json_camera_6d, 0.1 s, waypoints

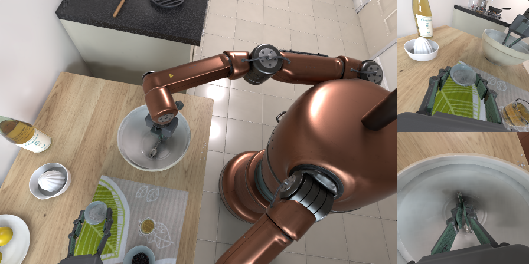R -146 18 781, -17 33 93, 89 47 -1, 7. L -332 273 619, -12 -65 75, 99 -4 13, 69. Camera 782, 11 -37 -92
{"right": {"position": [-0.146, 0.018, 0.781], "rotation": [0.434, -0.820, 0.374, 0.885, 0.465, -0.008], "gripper": 0.007}, "left": {"position": [-0.332, 0.273, 0.619], "rotation": [0.060, -0.760, -0.647, 0.990, -0.035, 0.133], "gripper": 0.069}}

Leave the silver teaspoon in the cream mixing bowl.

{"right": {"position": [-0.146, 0.018, 0.782], "rotation": [0.434, -0.820, 0.373, 0.885, 0.465, -0.006], "gripper": 0.024}, "left": {"position": [-0.352, 0.294, 0.644], "rotation": [0.061, -0.769, -0.637, 0.989, -0.041, 0.144], "gripper": 0.063}}
